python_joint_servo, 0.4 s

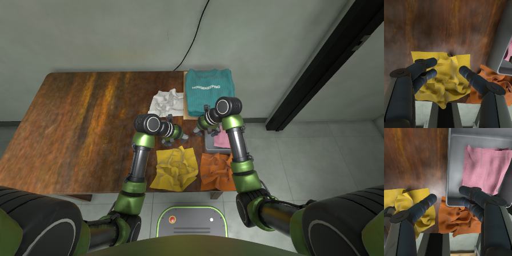R joints -13 6 108 38 -103 105, 490 -69 125, 10 -3 -99, 14 -99 5, 40, tips 0 -29 145, 12 28 146, -12 28 147. L joints -11 -4 117 39 -92 111, 451 75 117, 14 -4 -99, 6 -100 5, 40, tips 0 29 146, 12 -28 147, -12 -28 147. Torso joints 621. Base. Head 0 60. Camera 99 0 859, 50 0 -87, 0 -100 0
right.servo_j([-0.222, 0.109, 1.889, 0.659, -1.790, 1.830])
right.gripper.move(0.040)
right.move_thumb(0.000, -0.029, 0.145)
right.move_index(0.012, 0.028, 0.146)
right.move_middle(-0.012, 0.028, 0.147)
left.servo_j([-0.195, -0.071, 2.044, 0.683, -1.606, 1.936])
left.gripper.move(0.040)
left.move_thumb(0.000, 0.029, 0.146)
left.move_index(0.012, -0.028, 0.147)
left.move_middle(-0.012, -0.028, 0.147)
torso.move(0.621)
base.move(0.000, 0.000, 0.000)
head.move(-0.001, 1.049)

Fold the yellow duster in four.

right.servo_j([-0.323, 0.044, 1.919, 0.656, -1.711, 1.863])
left.servo_j([-0.057, -0.087, 1.971, 0.689, -1.682, 1.860])
head.move(0.002, 1.049)
